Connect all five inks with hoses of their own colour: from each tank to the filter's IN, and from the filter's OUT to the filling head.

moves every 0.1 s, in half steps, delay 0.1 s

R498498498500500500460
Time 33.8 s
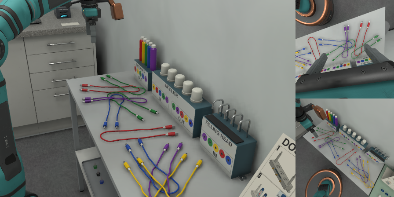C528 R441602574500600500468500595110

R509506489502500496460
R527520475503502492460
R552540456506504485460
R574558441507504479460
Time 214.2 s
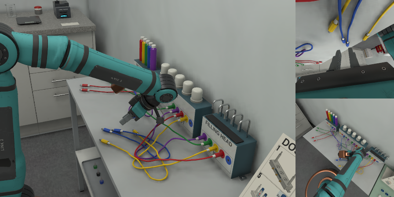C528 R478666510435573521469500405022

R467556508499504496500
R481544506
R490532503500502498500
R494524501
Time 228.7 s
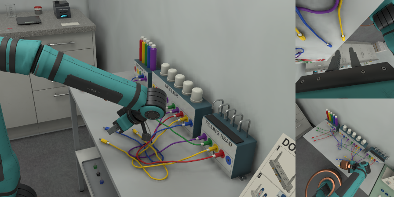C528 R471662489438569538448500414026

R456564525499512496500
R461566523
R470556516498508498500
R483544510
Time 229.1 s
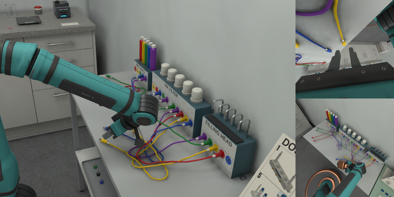C528 R465670492440570540444500417026

R489534505
R494524503500502498500
R496516501
hold
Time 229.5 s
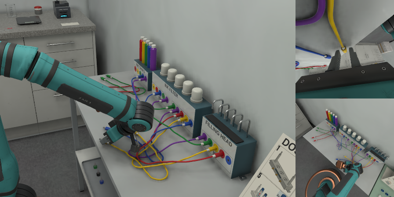C528 R463677493441570540443500418026

hold
R498500500
R498500500500500500474
hold
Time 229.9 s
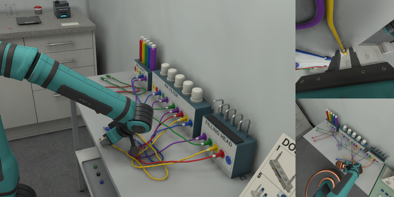C528 R463678493442570541442500418026

hold
hold
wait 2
R496474512500508500500
R492450527500516500500
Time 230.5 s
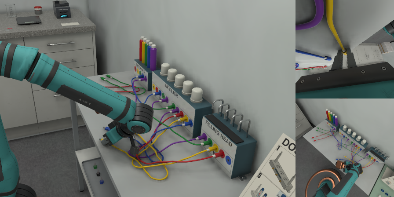C528 R463678493442570541443500418013

R485432551500530500500
R481432570500540500500
R477440586502548500500
R476448592502552500500
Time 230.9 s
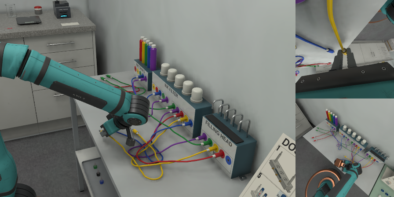C528 R461670499447571547433499426013

R476452594502554500500
R476454594502556498500
R478454594502556498500
R478456596502556498500
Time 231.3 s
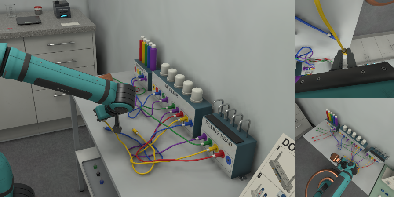C528 R458663514462571559415499447013

R478456596502556498500
R476460596502556500500
R473462597504556499500
R473468597502556498500
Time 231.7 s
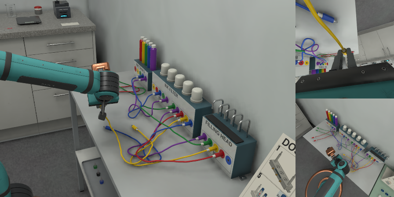C528 R455657528481571568404499473013

R473470597502554498500
R473472597502554498500
R473472599502554498500
R473472599504554499500
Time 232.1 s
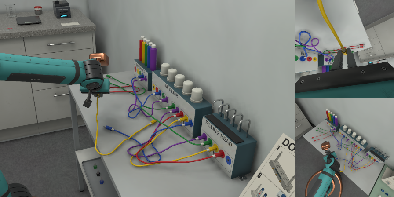C528 R451652543501571570400500502013

R474474595504552499500
R476474590504548499500
R477476584502544498500
R478476580502540498500
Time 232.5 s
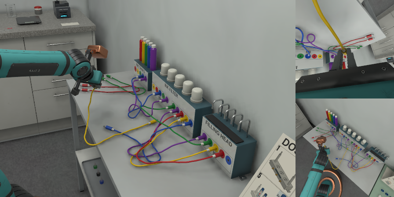C528 R447649558521571567405500530013

R478478578502540498500
R478476576504540499500
R480476574502540498500
R483476568502534498500
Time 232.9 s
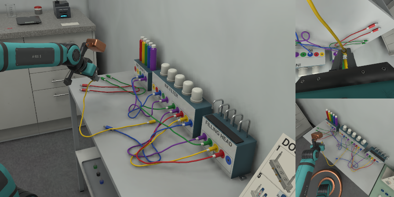C528 R444646570535571561413500550013

R486476559502530500500
R491482541502520500500
R493486523502512500500
hold
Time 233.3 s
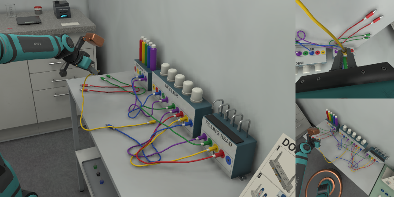C528 R442643580545570555423500563013

hold
hold
hold
hold
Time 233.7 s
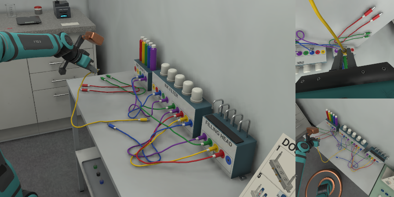C528 R442642581547570554424500565013

R501472496
R501442492500502500500
R502402482500504500500
R504378468500506500500
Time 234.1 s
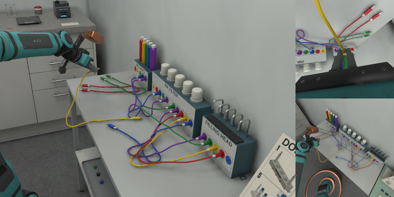C528 R442640581547570554424500565013

R508364453500510500500
R510362439500514500500
R513362429500516498500
R514364425500516498500
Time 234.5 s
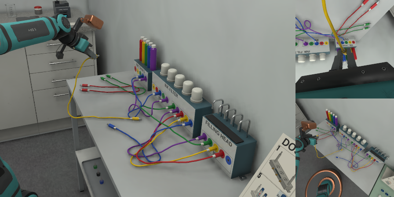C528 R443621575549570552427500568013

R514366421500516498500
R514366421500516500500
R514366423500516500500
R516364425500518500500
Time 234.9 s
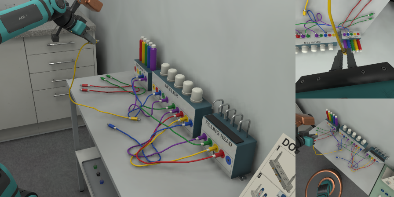C528 R445600564553570548433500574013

R515360431500518500500
R516358442500518500500
R514354457498518498500
R513360479498518498500
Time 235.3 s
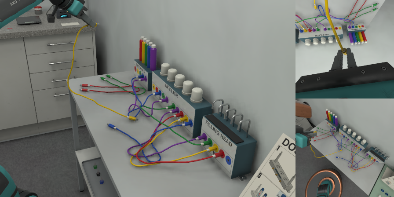C528 R448579553557570543440499580013

R507400527498520498500
R499452572500520500500
R492506610500518500500
R486542627500516500500
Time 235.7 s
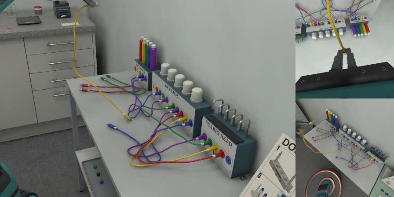C528 R450562553561570537448500586013

R481560631500514498500
R479570628500512498500
R482576627500512500500
R486580625500510500500
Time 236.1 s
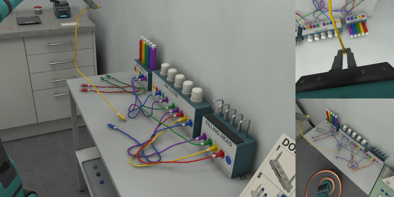C528 R448569573565570531456500590013

R488584622
R493588618
R495592614
R498596613502500500500
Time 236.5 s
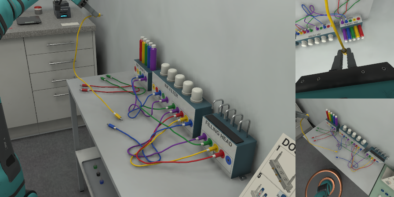C528 R446582593566570528460501592013

R500598611
R502602607
R510606598
R519614585
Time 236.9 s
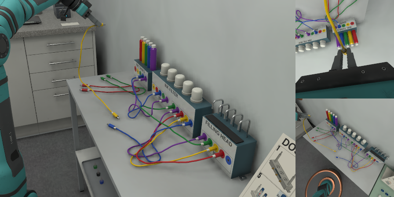C528 R446597610566570528460500592013

R534620565
R546626546
R556630531
R562632522
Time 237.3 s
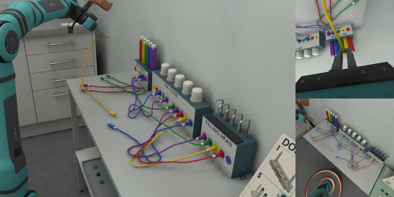C528 R450616623566570529460500592013

R564632518
R566632517
R568628519
R572624521
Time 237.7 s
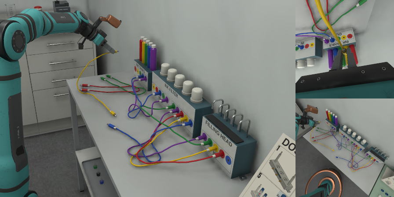C528 R460637626566570529460500592013

R574608524
R571588525
R564562522
R552542519
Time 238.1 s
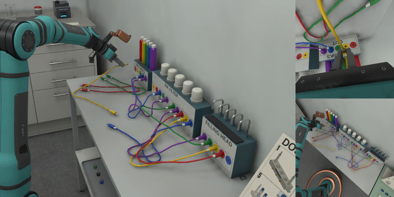C528 R472655630566570529460500592013

R535522511
hold
hold
hold
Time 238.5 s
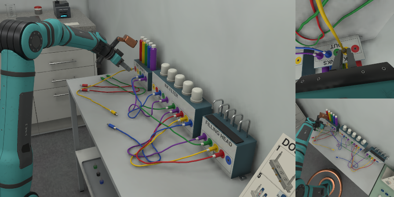C528 R479661633566570529460500592013

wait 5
R506510501504500502500
R512522502508502503500
R518526504511502506500
R519520507513500506500
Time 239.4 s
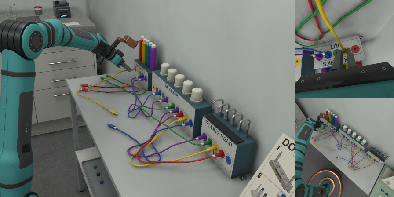C528 R479662633565570530460498592013

R521508507513500506500
R521502509513500506500
R521498509510500503500
R523498509
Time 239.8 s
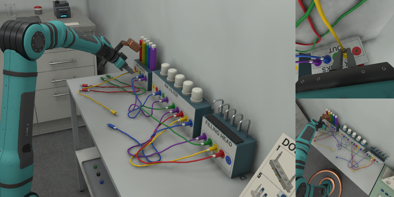C528 R483665635563570534461491592013

R525498509502500498500
R527498510499500494500
R525498509495500491500
R523500509493500491500
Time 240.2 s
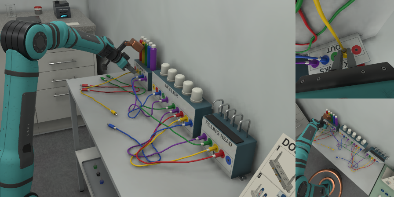C528 R485665636563569535461489591013

R519500507491500491500
R519500507491500491500
R519500507491500489500
R519500507491500489500
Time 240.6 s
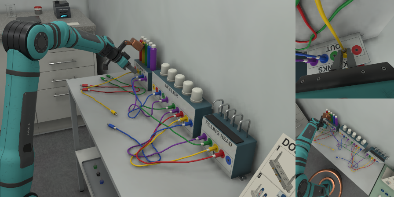C528 R486665636565569532460495592013

hold
hold
hold
hold
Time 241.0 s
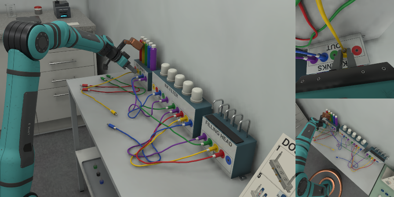C528 R486665636566569529460500592013

R508500501500500498500
R498498498500500500500
R497498496
hold
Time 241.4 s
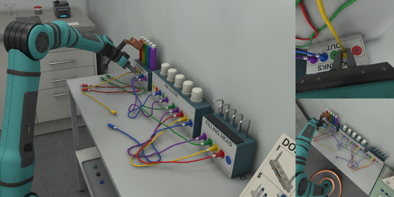C528 R486665636566570528460500592013

hold
hold
R501498496500502500513
hold
hold
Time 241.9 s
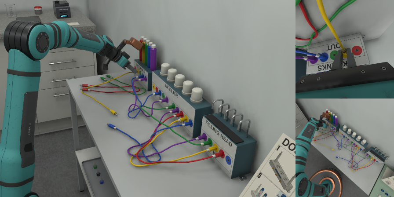C528 R486665636566569529460500592015

hold
R497492496
R489470491500502500500
R479448477500506500500
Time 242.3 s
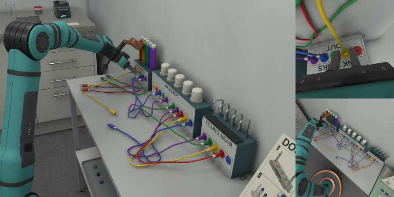C528 R486665636566569528461500592026

R466430451500518500500
R457428424500530502503
R456442402500542502500
R460462390500548502500
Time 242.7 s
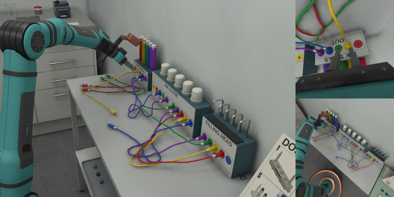C528 R482657631568570524467500594028

R464478386500552502500
R466488387498554500500
R466492385498556500500
R466496385498556502500
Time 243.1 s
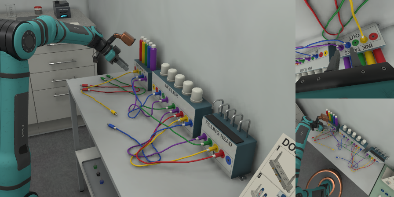C528 R477652614571570506492499600029

R467496383500556502500
R467498383500556502500
R467498383500556502500
R466498385498554502500
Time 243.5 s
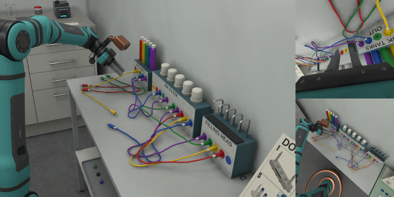C528 R472652597569571485521499598029

R465500383498554502500
R466504385498554502500
R467514383500556502500
R466524385500556502500
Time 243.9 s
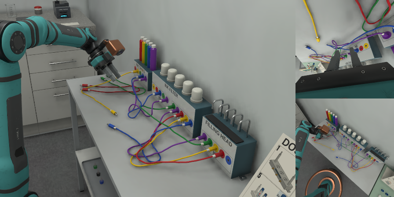C528 R467652580562571467548500588029

R469534393500552502500
R472540406500546500500
R477538424500536500500
R483530441500528500500
